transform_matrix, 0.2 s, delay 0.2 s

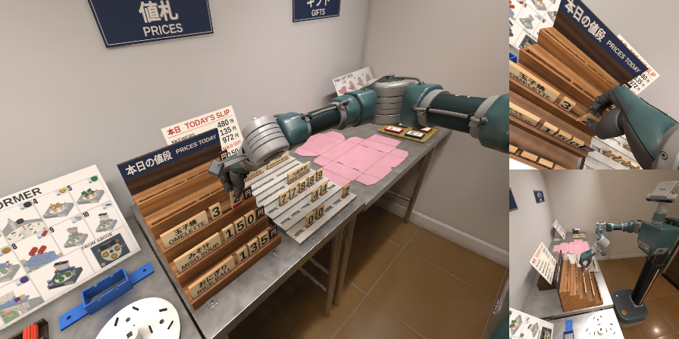R 579 55 145, 9 -1 -100, 100 1 9, 3, tips 15 38 124, 24 55 125, 7 56 125, -10 42 56, -22 42 51. Base. Camera 152 292 519, 68 -49 -54, -63 -77 -9
matrix: -0.005 0.996 0.093 0.579 1.000 0.006 -0.006 0.055 -0.006 0.093 -0.996 0.145; gripper: 0.003; thumb: 0.015 0.038 0.124; index: 0.024 0.055 0.125; middle: 0.007 0.056 0.125; ring: -0.010 0.042 0.056; little: -0.022 0.042 0.051
base: 0.000 0.000 0.000

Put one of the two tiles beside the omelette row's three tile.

matrix: -0.005 0.995 0.098 0.599 1.000 0.006 -0.003 0.077 -0.003 0.098 -0.995 0.134; gripper: 0.000; thumb: 0.017 0.054 0.118; index: 0.022 0.047 0.122; middle: 0.006 0.047 0.121; ring: -0.010 0.043 0.056; little: -0.021 0.042 0.051
base: 0.000 0.000 -0.001
